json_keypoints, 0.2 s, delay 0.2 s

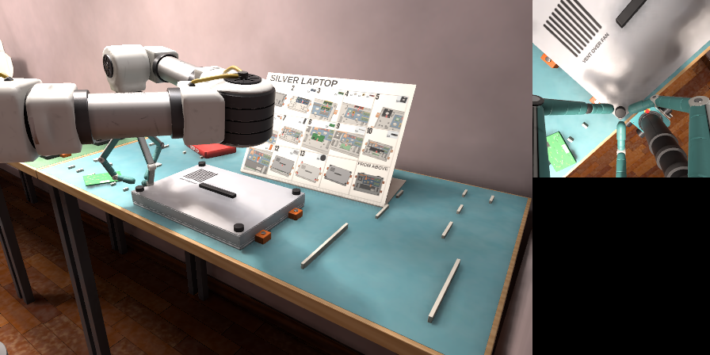R 412 -102 35, 0 0 -100, -98 -21 0, 27, tips 0 -20 168, 17 10 167, -17 10 167. Base. Camera -113 -816 418, 76 52 -39, 56 -83 -1
{"arm": {"points": [412.5, -102.2, 155.2, 435.1, -97.4, 35.1, 389.5, -107.1, 35.2], "thumb": [0.0, -20.0, 167.6], "index": [17.0, 9.7, 167.2], "middle": [-16.9, 9.9, 167.1]}, "base": [0.0, 0.0, 0.000]}

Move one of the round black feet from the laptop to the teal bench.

{"arm": {"points": [413.0, -100.5, 152.7, 435.8, -95.7, 32.7, 390.2, -105.4, 32.7], "thumb": [0.0, -20.1, 167.7], "index": [16.8, 9.6, 168.0], "middle": [-17.7, 9.8, 168.0]}, "base": [0.0, 0.2, 0.000]}
